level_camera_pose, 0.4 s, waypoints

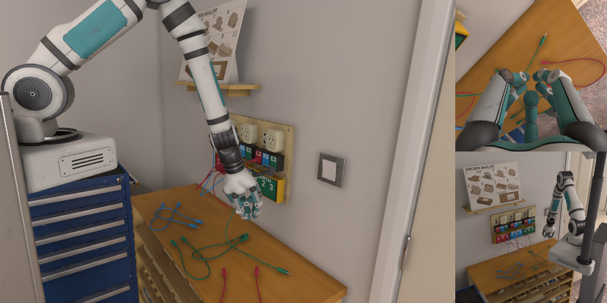R 73 406 795, 31 95 7, -83 31 -47, 20, tips 0 -18 147, 18 -6 147, 9 13 146, 12 -17 93, -16 -5 146. Camera 593, 0 26 97, 100 -2 0
R518601449531595507417531453020t500500500i500500500m500500500r500500500l500500500

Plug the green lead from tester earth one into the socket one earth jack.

R524610444545585473411539476021l499500499
